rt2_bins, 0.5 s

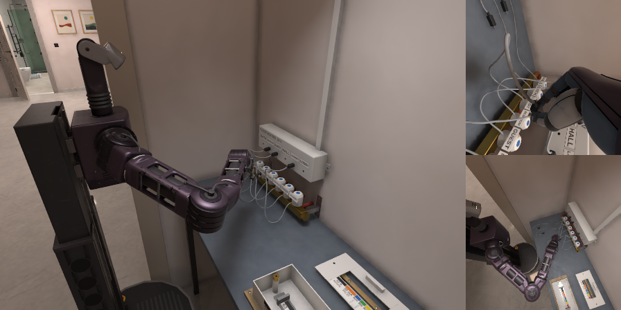R 517 -122 220, 66 2 -75, -3 100 0, 3, tips 13 28 104, 13 49 106, 5 38 53, -8 35 48, -18 34 44. Base. Camera 85 -904 746, 37 82 -44, 91 -42 -2

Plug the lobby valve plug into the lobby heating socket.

0 200 84 141 129 125 134 255 128 128 128 128 128 128 128 128 128 128 128 128 128 128 128 128 128 128
